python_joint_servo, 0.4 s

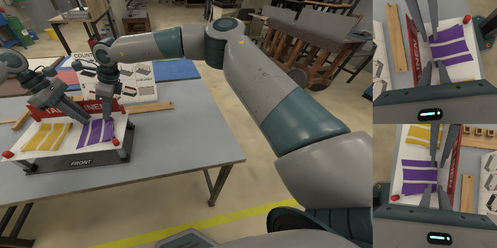R joints 103 6 -102 78 -71 61 -12, 660 150 152, 7 37 -93, 98 -17 0, 20. L joints 89 44 -82 82 -72 86 -62, 673 239 140, -7 -38 -92, -98 18 0, 20. Torso joints 647. Base. Camera 134 -23 554, 66 -22 -72, -31 -95 0
right.servo_j([1.796, 0.098, -1.782, 1.354, -1.238, 1.061, -0.204])
right.gripper.move(0.020)
left.servo_j([1.556, 0.768, -1.432, 1.431, -1.257, 1.507, -1.079])
left.gripper.move(0.020)
torso.move(0.647)
base.move(0.000, 0.000, 0.000)

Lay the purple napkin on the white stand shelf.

right.servo_j([1.937, 0.115, -1.742, 1.506, -1.183, 1.093, -0.060])
right.gripper.move(0.040)
left.servo_j([1.604, 0.768, -1.418, 1.431, -1.238, 1.558, -1.057])
torso.move(0.649)
